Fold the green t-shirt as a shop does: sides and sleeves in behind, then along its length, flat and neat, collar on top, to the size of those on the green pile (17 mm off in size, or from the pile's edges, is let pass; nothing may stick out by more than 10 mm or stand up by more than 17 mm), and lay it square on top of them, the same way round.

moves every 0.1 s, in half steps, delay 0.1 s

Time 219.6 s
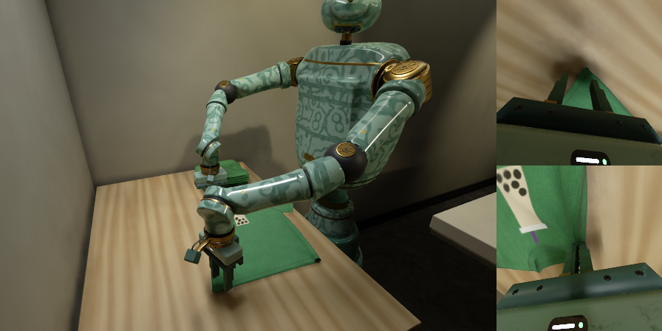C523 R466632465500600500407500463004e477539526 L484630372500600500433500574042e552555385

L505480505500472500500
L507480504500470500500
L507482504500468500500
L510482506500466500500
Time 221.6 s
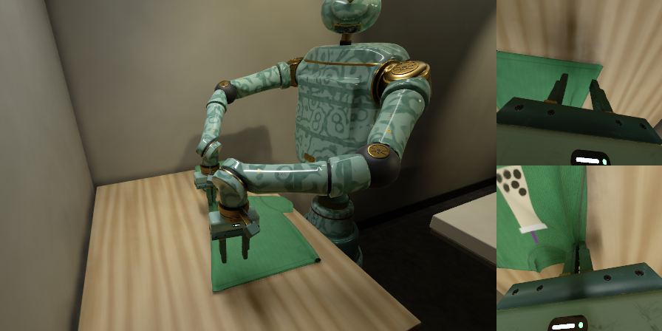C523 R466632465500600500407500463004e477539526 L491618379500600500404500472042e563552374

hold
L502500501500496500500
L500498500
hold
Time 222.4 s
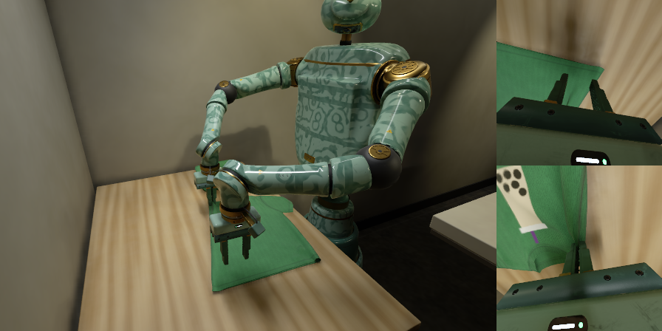C523 R466632465500600500407500463004e477539526 L492619379500600501407500464042e563553373

L504530499
L504536501
L504540501
L504540501
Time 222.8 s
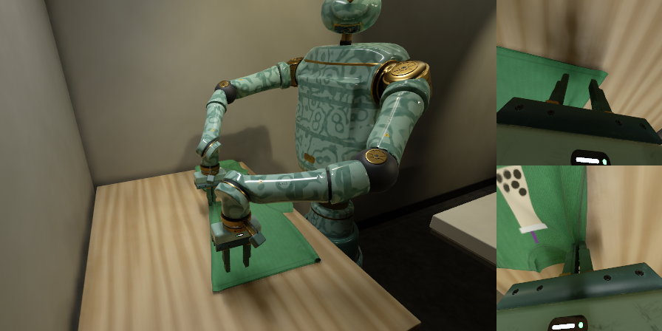C523 R466632465500600500407500463004e477539526 L493626379500600501407500464039e563555375

L504536501498500501497
L504528501
L502520499
L502510499
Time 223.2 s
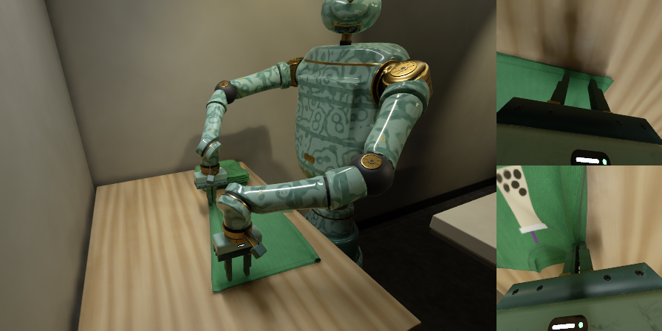C523 R466632465500600500407500463004e477539526 L493633379500600500407500464036e563559377

hold
hold
L501500502
L501504502
L500508500
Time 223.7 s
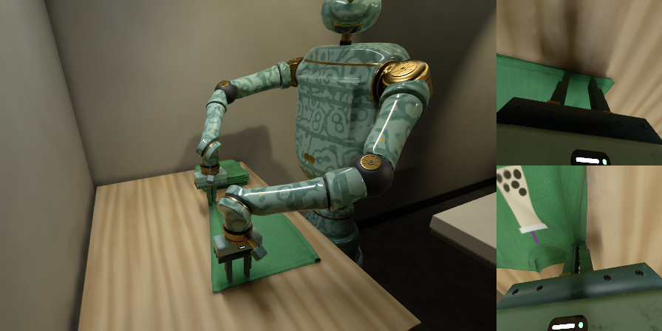C523 R466632465500600500407500463004e477539526 L493634379500600500407500464036e563560378

L500510500
L500510500
L502512499
L502512499
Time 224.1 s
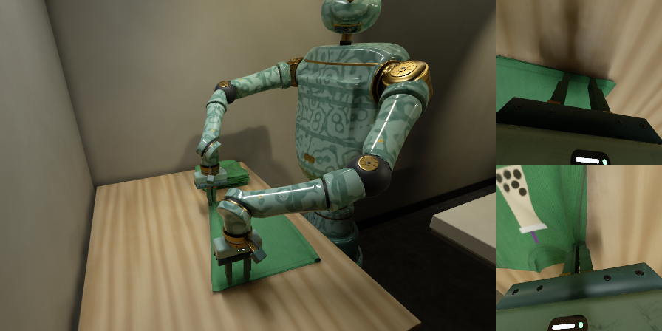C523 R466632465500600500407500463004e477539526 L493636379500600500407500464036e562560379

L500508500
L501506502
hold
hold
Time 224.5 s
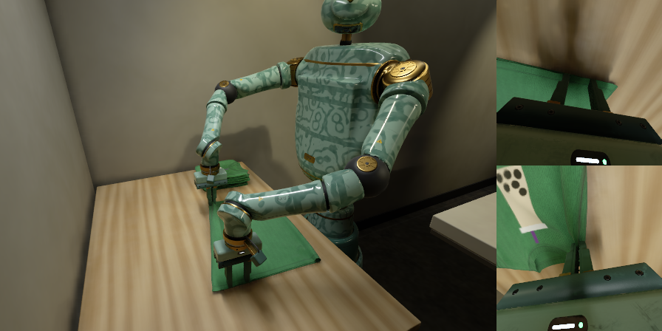C523 R466632465500600499407500463004e477539526 L493638379500600500407500463036e562561380

hold
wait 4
L502504501500500500495
hold
L505504503500500500496
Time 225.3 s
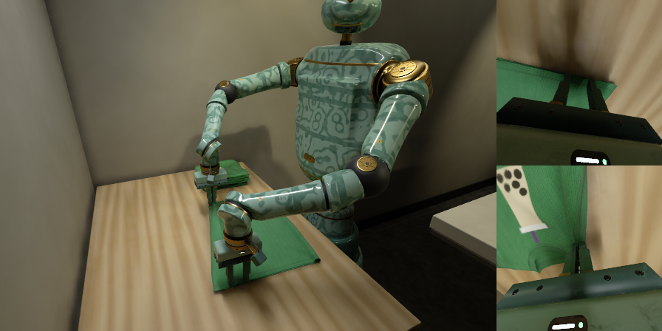C523 R466632465500600500407500463004e477539526 L493638379500600500407500463031e562561380

L507504502
L507504502502500499495
L509504502
L509506502500500500496
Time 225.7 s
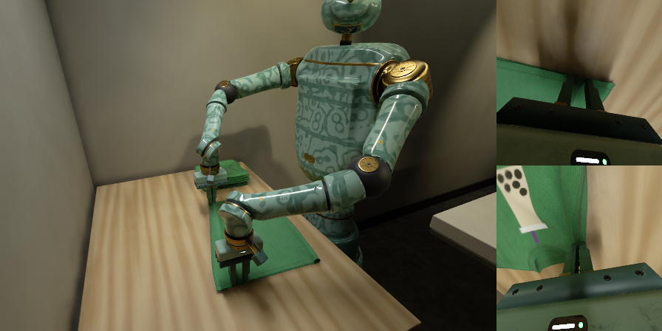C523 R466632465500600500407500463004e477539526 L494638379500600500407500463022e563561379

L509504504
L509504504500500500495
L509506502
L507506502500500500497
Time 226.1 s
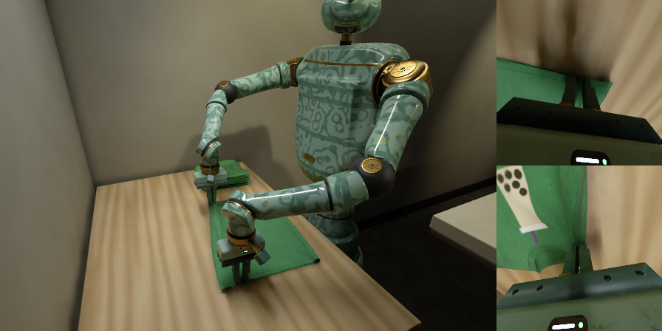C523 R466632465500600500407500463004e477539526 L495638380500600500407500463013e564561378

L509506502
L509504502499502498495
L509504502501500498495
L507506502
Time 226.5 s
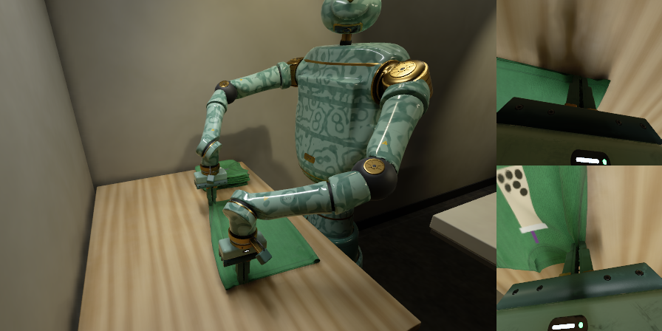C523 R466632465500600500407500463004e477539526 L496638380500600500407500464003e565561378

L506506500500500500500
L506504500
hold
hold
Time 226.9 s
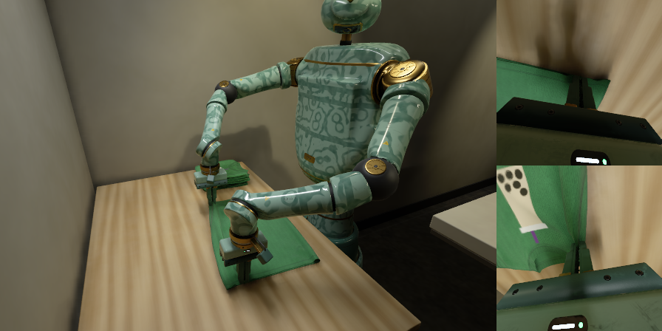C523 R466632465500600500407500463004e477539526 L497638380500600500407500464003e566561377

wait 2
R500498500502502499500
R502492499501502498500 L504496501501500496500
R502484499503500495500 L504486501502500493500
R502476501504500491500 L504474501504500491500
R505470503505500488500 L507464502505500488500
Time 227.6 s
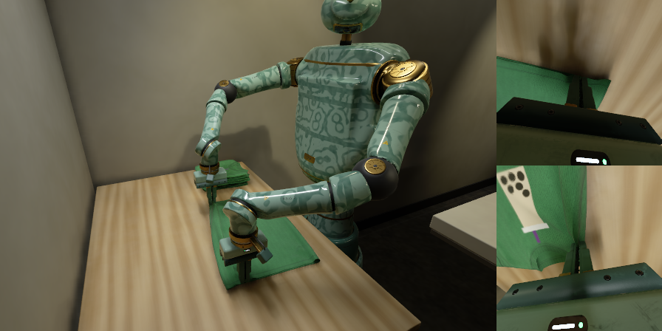C523 R467631465502600501407502464004e477538526 L497637380502600501407502464003e565561377

R507466504505500486500 L509458502506500484500
R511464503506500484500 L511454503506500484500
R512464505508500481500 L514452505506500482500
R514464505508500481500 L517452504506500482500
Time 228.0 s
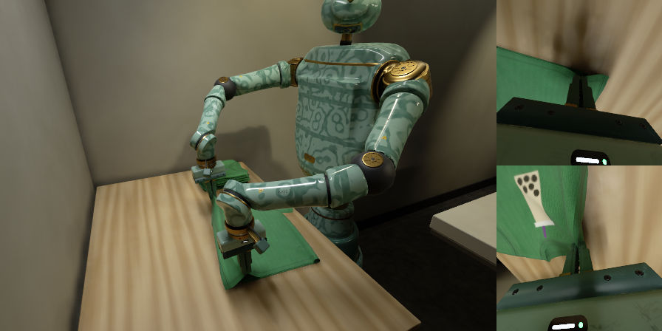C523 R468624465511599504407512464004e476535525 L499629381511599505408512464003e563557376

R516468506508500483500 L518456506508500481500
R516472506506500484500 L520460507508500481500
R517476508506500484500 L520464507506500484500
R516480506505500486500 L520470505505500486500
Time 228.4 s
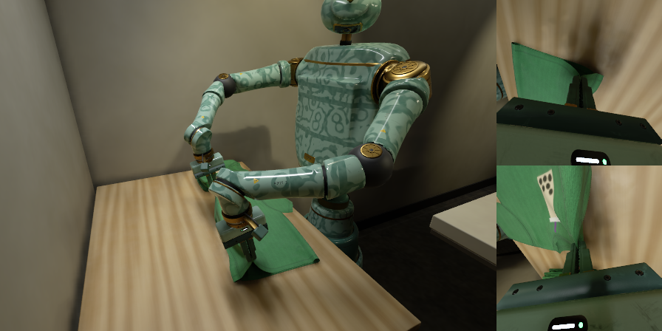C523 R471617466523597509410525465004e476532524 L502620382524597510410525465003e560552375

R514484505505500488500 L516476504503500489500
R512488505504500491500 L513482503504500491500
L507490502502500493500
hold
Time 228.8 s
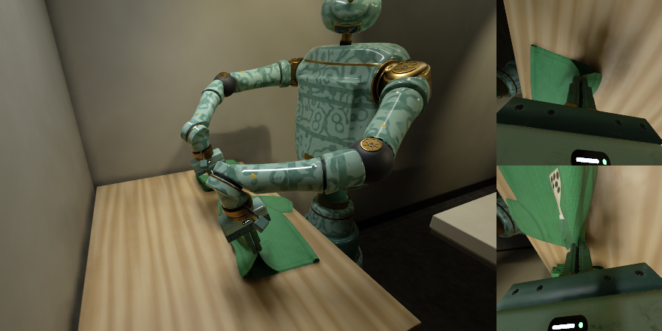C523 R474614467531594513412534466004e476531523 L505615383531594512412533466003e559550375

hold
hold
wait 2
R498504499499500502500 L498506499499500502500
R493510498499500504500 L491512498497500505500
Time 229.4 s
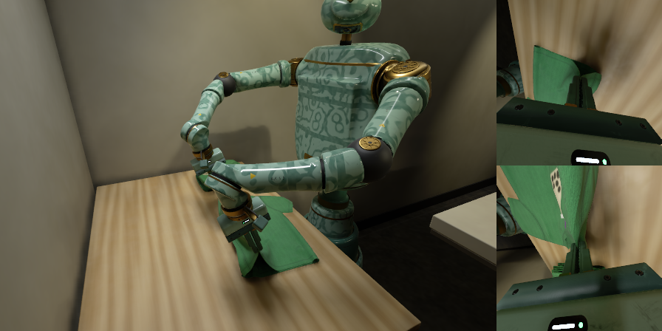C523 R474614468532594513412534466004e476531523 L506614383533594513413535466003e559549375

R489516497498500507500 L486518495498500507500
R484522496496500509500 L482522494497500511500
R484526494495500512500 L482528494495500514500
R484526494495500514500 L480532495495500514500
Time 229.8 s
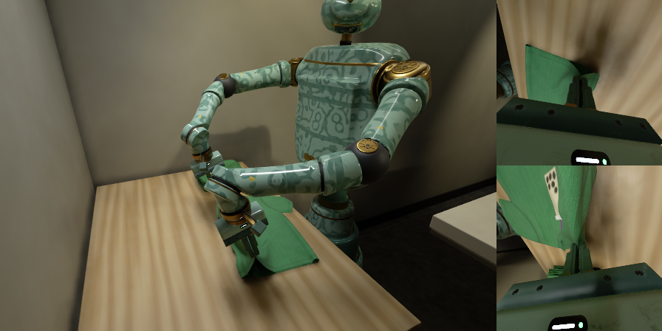C523 R471617467527596511411530466004e477532523 L503618382528595511411530465003e559551376

R482528494494500516500 L480534493493500514500
R482530494494500516500 L479534491494500516500
R484530494494498516500 L480534495494500518500
R486528493494498516500 L482534494494498518500
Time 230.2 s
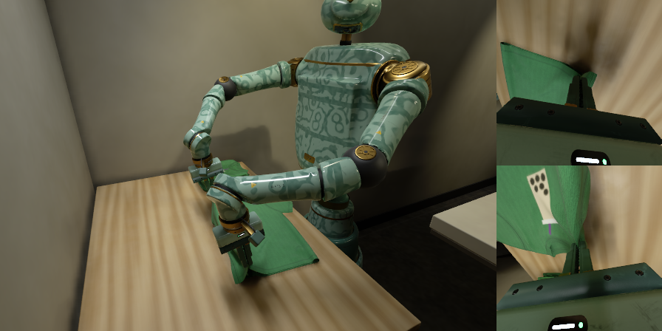C523 R468623466518598507408519465004e477535523 L499625380519598507409520464003e559555378

R488526495493500514500 L486532495494500516500
R489524497493500514500 L488530495493500514500
R491520498495500514500 L489526499493500514500
R493516498495500512500 L491522498495500512500
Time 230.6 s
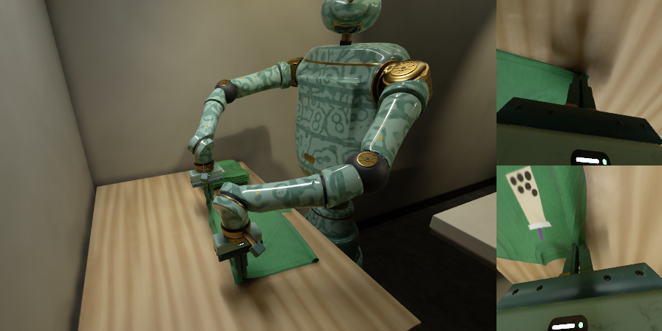C523 R465629464507600503407508464004e478538523 L495632379508600503407508464003e561558379

R496512499496500509500 L495516497496500509500
R498510499498500507500 L498512499498500507519
L499506498
R500502500 L500502500
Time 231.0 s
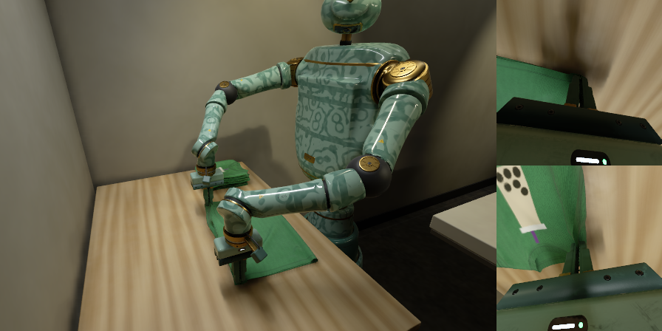C523 R464632464501600501407501463004e478539524 L494636379501600500407501464018e563560379

hold
L501498502501500502529
hold
L502492499
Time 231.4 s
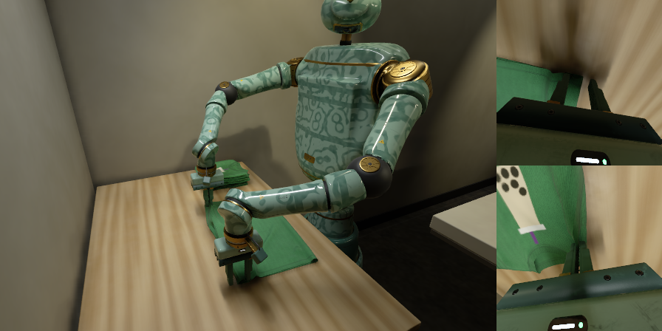C523 R464633464500600501407500464004e478539524 L494636379500600500407500464051e563561379

R500498500 L499484502
L493474506
L491472513
L491472515
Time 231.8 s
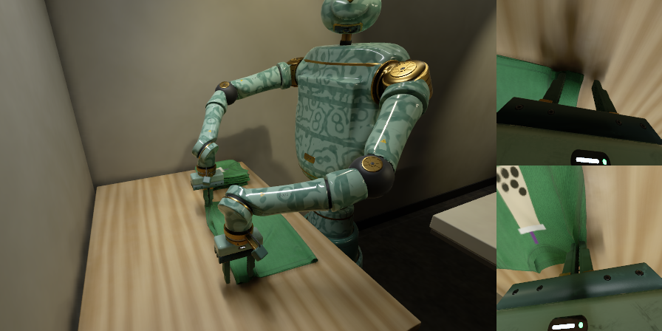C523 R464632464500600501407500464004e478539524 L493634379500600500407500464051e563560378

L497484511
hold
hold
L500498500
